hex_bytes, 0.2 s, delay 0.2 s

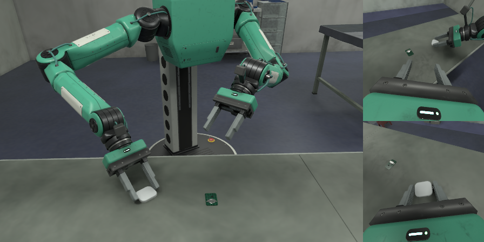R -106 465 515, 50 64 -59, -77 0 -64, 51. L 89 365 632, -54 58 -61, -75 0 67, 62. Camera 483, -1 47 88, 100 3 0

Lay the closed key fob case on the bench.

80D8077EA80080080066880080080080080080070B
